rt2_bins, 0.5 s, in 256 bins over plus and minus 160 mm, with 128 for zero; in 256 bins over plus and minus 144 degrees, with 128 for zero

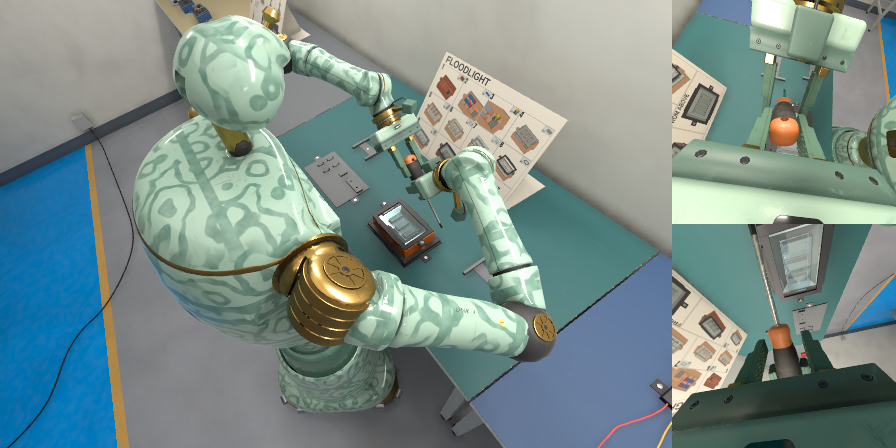R 408 -8 198, -1 66 -75, -100 0 1, 48. L 410 20 227, 1 -71 -71, -100 0 -1, 33. Base. Camera 36 -443 855, 17 57 -81, 84 -51 -18

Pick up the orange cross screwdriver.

0 128 113 143 128 128 128 143 128 128 128 128 128 128 202 128 128 128
